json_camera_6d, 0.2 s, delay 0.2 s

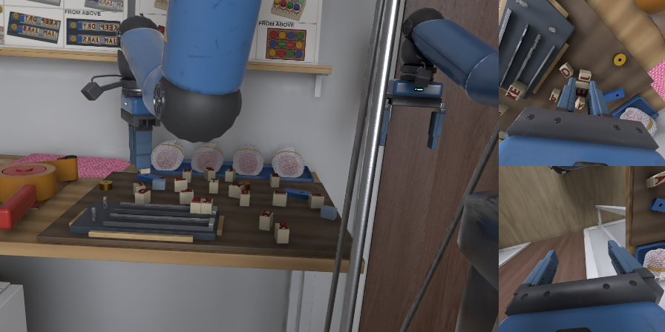R 326 -52 868, -6 97 25, -100 -7 4, 94. L -208 -11 797, -6 96 27, -49 -26 83, 25. Base. Camera 288, 6 -97 -25
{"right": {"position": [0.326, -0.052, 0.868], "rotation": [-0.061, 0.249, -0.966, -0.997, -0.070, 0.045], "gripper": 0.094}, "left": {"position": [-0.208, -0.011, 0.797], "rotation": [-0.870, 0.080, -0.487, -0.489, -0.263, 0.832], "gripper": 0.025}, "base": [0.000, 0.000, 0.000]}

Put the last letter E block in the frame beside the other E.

{"right": {"position": [0.326, -0.052, 0.868], "rotation": [-0.061, 0.250, -0.966, -0.997, -0.070, 0.045], "gripper": 0.094}, "left": {"position": [-0.134, 0.017, 0.721], "rotation": [-0.994, -0.033, -0.102, -0.090, -0.263, 0.961], "gripper": 0.012}, "base": [0.000, 0.000, 0.000]}
